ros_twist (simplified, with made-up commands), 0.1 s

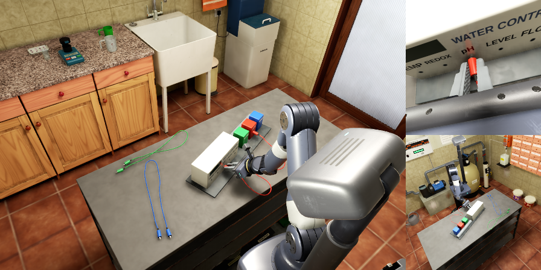R 530 4 908, 68 39 -62, 49 -87 -1, 14. Base. Camera -198 502 1929, 65 -32 -69, -43 -90 2

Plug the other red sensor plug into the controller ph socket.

twist: {linear: {x: 0.035, y: 0.023, z: 0.000}, angular: {x: 0.00, y: 0.00, z: 0.00}}
gripper: {position: 0.000}
cmd_vel: {linear: {x: 0.000, y: 0.000}, angular: {z: 0.00}}
